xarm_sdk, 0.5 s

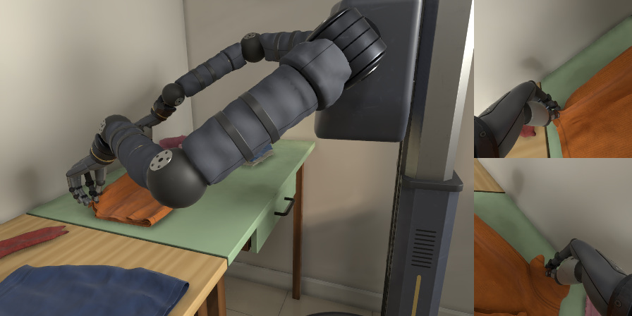R 710 -87 878, 8 3 -100, 96 27 9, 0, tips 16 39 125, 22 51 126, 8 51 126, -13 47 122, -28 48 109. L 669 192 845, 8 0 -100, -100 0 -8, 0, tips 14 -41 125, 22 -52 126, 2 -50 125, -12 -47 122, -27 -49 109. Base. Camera 35 823 1201, 33 -89 -31, -94 -34 -4
right.set_servo_cartesian([709.7, -87.4, 877.9, 175.0, -0.1, 105.8])
right.set_gripper_position(0)
right.move_thumb(15.6, 39.0, 125.3)
right.move_index(22.2, 50.7, 125.8)
right.move_middle(8.3, 51.2, 125.9)
right.move_ring(-12.6, 46.8, 121.8)
right.move_little(-27.9, 48.4, 109.5)
left.set_servo_cartesian([669.4, 191.8, 844.9, -175.4, -0.2, -89.8])
left.set_gripper_position(0)
left.move_thumb(14.3, -40.7, 124.9)
left.move_index(22.2, -51.5, 126.1)
left.move_middle(1.5, -49.9, 125.4)
left.move_ring(-12.4, -46.6, 121.7)
left.move_little(-27.1, -49.0, 109.4)
base.move(0.0, 0.0, 0.0)

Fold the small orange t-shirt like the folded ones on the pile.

right.set_servo_cartesian([666.8, -87.5, 898.6, 169.2, -0.2, 95.6])
right.move_thumb(21.4, 84.0, 98.6)
right.move_index(17.8, 24.8, 112.6)
right.move_middle(4.8, 38.2, 119.2)
right.move_ring(-12.6, 47.5, 121.8)
right.move_little(-27.7, 49.3, 109.5)
left.set_servo_cartesian([652.7, 191.4, 852.2, -169.2, -0.2, -89.4])
left.move_thumb(21.5, -84.5, 98.5)
left.move_index(17.6, -24.7, 112.1)
left.move_middle(5.0, -38.4, 119.1)
left.move_ring(-12.4, -47.4, 121.7)
left.move_little(-27.1, -49.8, 109.4)
